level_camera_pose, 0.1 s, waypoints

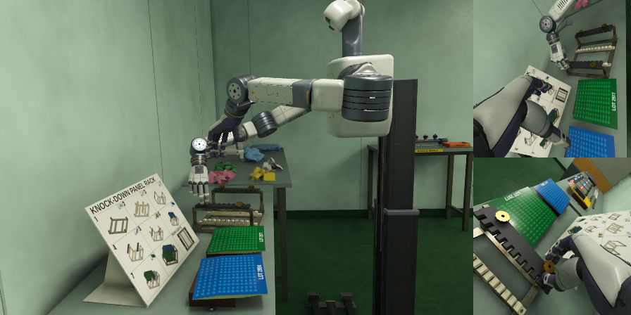R -145 380 1310, 0 100 0, 8 0 -100, 23, tips 15 27 125, 24 65 125, 6 65 125, -10 40 66, -21 39 59. L -27 162 1023, 0 100 1, 57 1 -82, 96, tips 15 12 123, 21 -106 124, 4 -106 125, -13 -107 122, -28 -104 102. Base. Camera 1336, -1 16 99, 100 5 0
R464595577500600500508500400023t500500500i500500500m500500500r500500500l500500500 L493540506500600501557501418096t500500500i500500500m500500500r500500500l500500500 B500500500

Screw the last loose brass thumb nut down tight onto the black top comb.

R464595578500600500475500403003t504535485i498484494m499485494r500500498l500500497
